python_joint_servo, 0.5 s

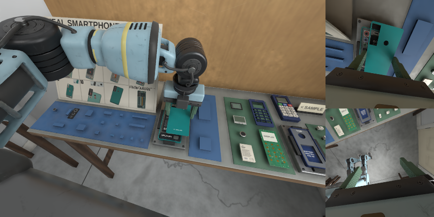R joints 63 131 -5 124 136 -93 22, 286 -408 286, 0 0 -100, 0 -100 0, 110. L joints 129 18 -98 94 -86 84 -99, 513 44 43, 2 1 -100, 10 -99 -1, 72. Torso joints 324. Base. Head 16 50. Camera 214 21 417, 62 18 -77, 28 -96 0
right.servo_j([1.093, 2.287, -0.083, 2.164, 2.377, -1.621, 0.387])
right.gripper.move(0.110)
left.servo_j([2.246, 0.321, -1.714, 1.643, -1.497, 1.462, -1.727])
left.gripper.move(0.072)
torso.move(0.324)
base.move(0.000, 0.000, 0.000)
head.move(0.279, 0.872)

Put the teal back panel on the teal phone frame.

right.servo_j([1.093, 2.288, -0.082, 2.164, 2.377, -1.622, 0.387])
left.servo_j([2.244, 0.394, -1.721, 1.752, -1.509, 1.458, -1.690])
left.gripper.move(0.071)
